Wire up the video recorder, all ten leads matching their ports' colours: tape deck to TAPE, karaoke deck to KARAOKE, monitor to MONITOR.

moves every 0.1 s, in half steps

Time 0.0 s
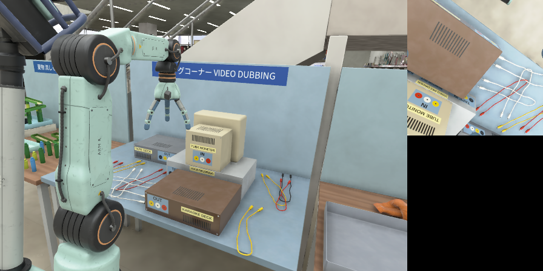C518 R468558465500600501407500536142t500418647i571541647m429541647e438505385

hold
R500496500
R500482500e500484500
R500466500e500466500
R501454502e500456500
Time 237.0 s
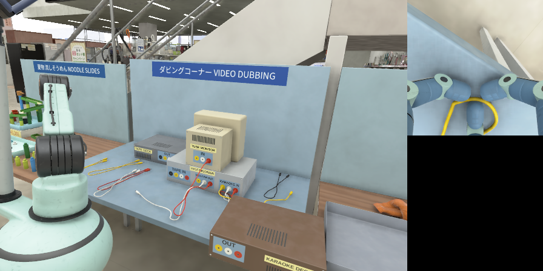C518 R318658539500600500407500537011t500487632i512507632m488507632e355534492

Rt500504500i496498500m504498500
Rt500504500i496498500m504498500
Rt500504500i496498500m504498500
Rt500504501i496498501m504498501
Rt500504501i496498501m504497501
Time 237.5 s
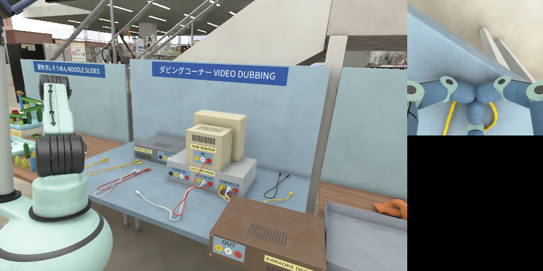C518 R318658539500600500407500537002t500492633i508505633m492505633e355534492

Rt500501500i496497500m504497500
Rt500502498i498498498m502498498
Rt500505497i494496496m505496496
Rt500508495i491495493m508495493
Rt500509495i490494493m510494493
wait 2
R501500502
R502490506
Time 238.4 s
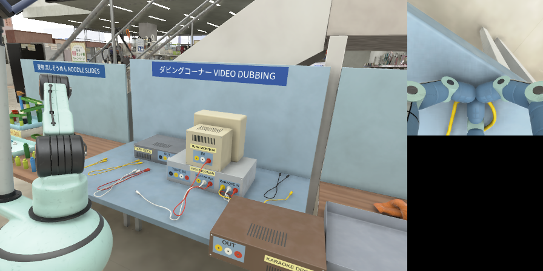C518 R318658539500600500407500537001t500492634i507505634m493505634e356534492

R504472512i490494492
R506456518t500508494
R508444524499504498500
R510434530500506500500
R512422536500508500500
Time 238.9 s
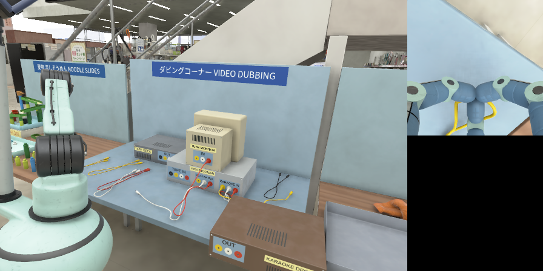C518 R319645545500600500408500539001t500492634i508505634m493505634e359528490

R515412541500512500500
R517410544499518498500
R520412547500522500500
R523414548500528500500
R524416547500532500500
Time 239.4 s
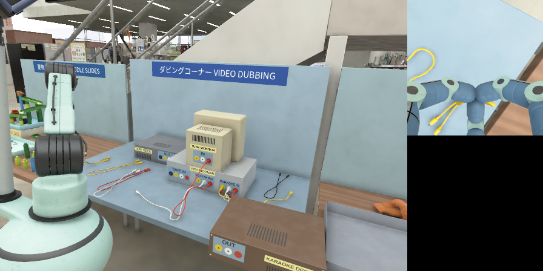C518 R324621557500600500417500555001t500492634i508505634m493505634e365522489

R523418545500534500500
R523422542499534498500
R524424540499538498500
R523428535500540500500
R521432529500540500500
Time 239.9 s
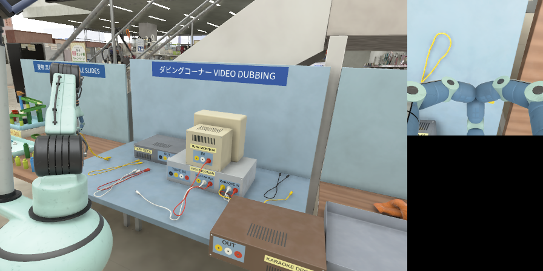C518 R331599568500600499440500580001t500492634i508504634m493505634e368523491

R520434525502542499500
R520436517502544499500
R520438510500544500500
R522440503500544500500
R526444498499546498500
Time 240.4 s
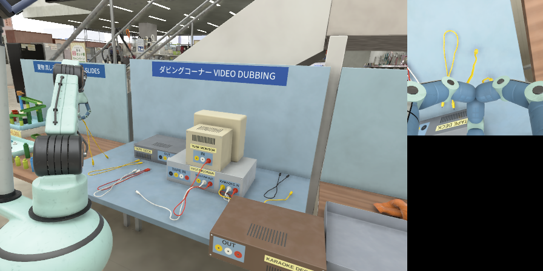C518 R337582572500600500477500597000t500492634i508504634m493505634e371523492

R530448493499546498500
R532450489500548500500
R538454484500550500500
R544460483499552498500
R549462479499554498500
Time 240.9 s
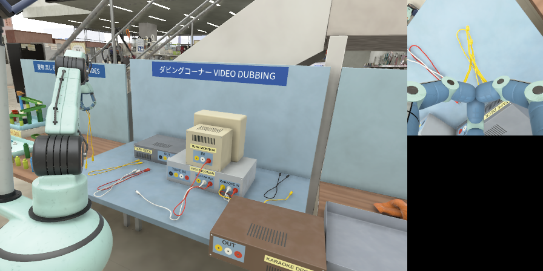C518 R346569568500600499524501597000t500492634i508504634m493505634e376515488

R552464477502554499500
R558464475502556499500
R561466475499558498500
R558472478499556498500
R550476481500550500500
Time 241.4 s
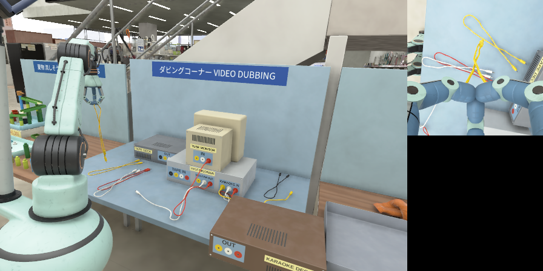C518 R362560562500600500570500572000t500492634i508504634m493505634e385504479

R541478482500540500500
R535482484499532498500
R528488487499526498500
R519492491500518500500
R509494496500510500500
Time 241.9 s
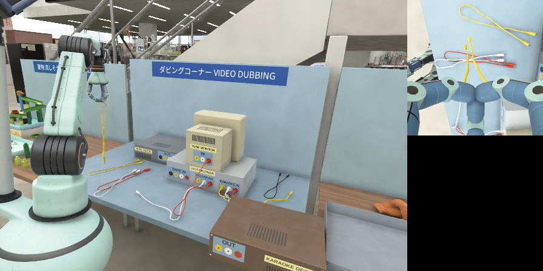C518 R371556558500600500587500549000t500492634i508504634m493505634e390499475

hold
hold
hold
hold
hold
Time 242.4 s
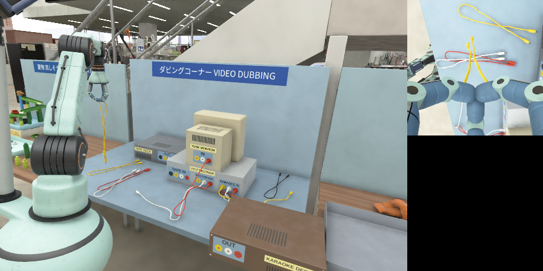C518 R371556558500600500588500548000t500492634i508504634m493505634e390499474

hold
hold
hold
hold
hold
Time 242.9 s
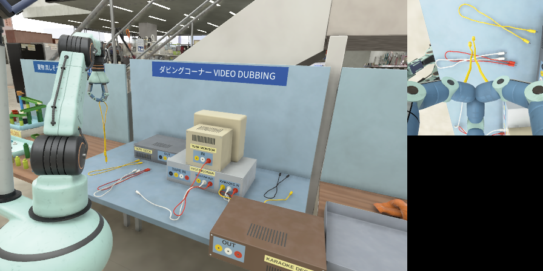C518 R371556558500600500588500548000t500492634i508504634m493505634e390499474

R508500501500502500500
R517502500500504500500
R529502499500506500500
R536502498500508500500
R546504499500510500500
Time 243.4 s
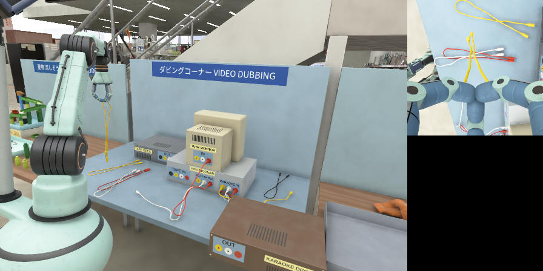C518 R377556558500600499590500544000t500492634i508504634m493505634e392498474

R555506497502512499500
R565508497502512499500
R572510497500514500500
R582514497500516500500
R588516495500516500500
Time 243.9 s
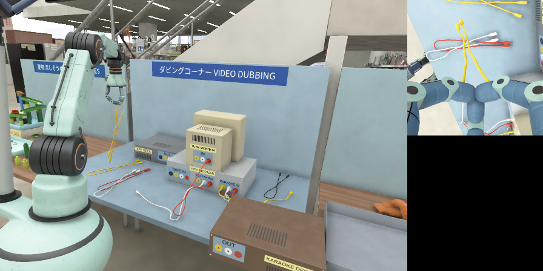C518 R392558558500600500594500533000t500492634i508504634m493505634e399497471

R589520492500514500500
R584524493499514498500
R577528491499512498500
R571532488502510499500
R564536483502508499500
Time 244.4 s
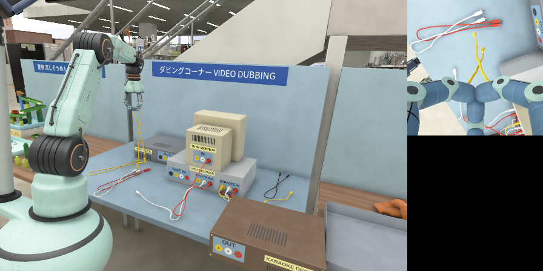C518 R417566555500600500598500520000t500492634i508504634m493505634e407496470

R555540477500506500500m509494492
R547544473499506498500
R539546469
R532550462500502500500
R528552457500502500500
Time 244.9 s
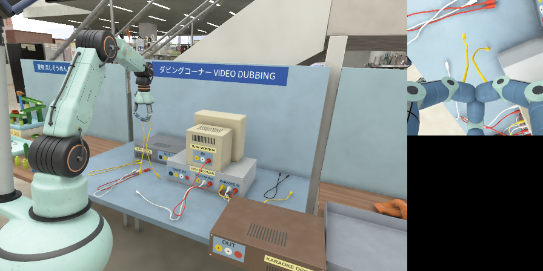C518 R429578548500600500599500516000t500492634i508504634m493505634e411494466

R524556455
R522560452
R521562450
R521564450500502500500
R522566449
